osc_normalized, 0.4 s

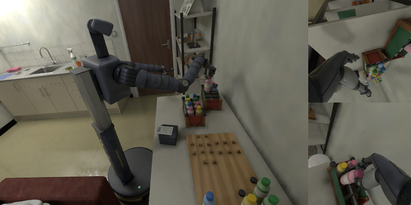R 736 -323 1030, 0 0 -100, 98 -21 0, 20, tips 14 30 124, 24 65 125, 6 66 125, -10 43 56, -22 42 51. L 575 -93 972, -28 -96 7, 9 5 99, 96, tips 15 12 123, 21 -106 124, 4 -106 125, -13 -107 122, -28 -104 102. Base. Camera -310 -907 1572, 51 67 -54, 73 -67 -13

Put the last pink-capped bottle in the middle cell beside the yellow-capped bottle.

[-0.003, 0.003, -0.260, 0.000, 0.000, 0.000, 0.89, 0.000, 0.000, 0.000, 0.000, 0.000, 0.000, 0.000, 0.000, 0.000, 0.000, 0.000, 0.000, 0.000, 0.000, 0.000, 0.000, 0.000, 0.000, 0.000, 0.000, 0.000, -1.00, 0.000, 0.000, 0.000, 0.000, 0.000, 0.000, 0.000, 0.000, 0.000, 0.000, 0.000, 0.000, 0.000, 0.000, 0.000, 0.000, 0.000, 0.000]
